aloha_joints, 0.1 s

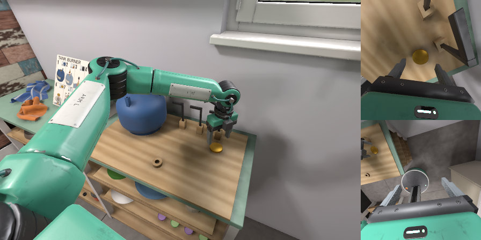R joints 145 41 -114 101 -48 98 -126, 488 -209 435, 0 0 -100, 0 -100 0, 110. L joints 98 30 -107 88 -82 77 -70, 646 144 82, 0 0 -100, 80 -60 0, 79. Torso joints 567. Base. Head 29 38. Camera 131 41 570, 69 38 -62, 48 -88 0
[1.711, 0.524, -1.866, 1.535, -1.439, 1.348, -1.230, 0.72, 2.531, 0.708, -1.984, 1.757, -0.844, 1.707, -2.193, 1.00, 0.567, 0.000, 0.000, 0.000, 0.501, 0.663]

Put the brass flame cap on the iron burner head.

[1.687, 0.523, -1.874, 1.529, -1.455, 1.329, -1.224, 0.72, 2.530, 0.707, -1.984, 1.756, -0.844, 1.707, -2.194, 1.00, 0.566, 0.000, 0.000, 0.000, 0.500, 0.663]
